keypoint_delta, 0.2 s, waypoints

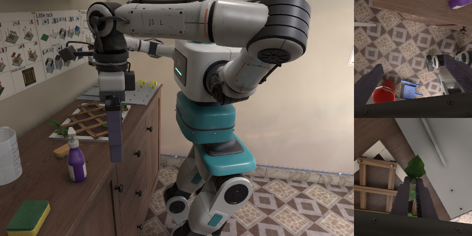R -377 418 1288, 1 100 0, 72 -1 69, 13. L -128 291 499, 0 100 0, -20 0 98, 128. Base. Camera 529, 2 42 91, 100 -4 0

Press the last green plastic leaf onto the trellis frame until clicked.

R460505462506500512490500491 L500500500500500500500501500 B500500500
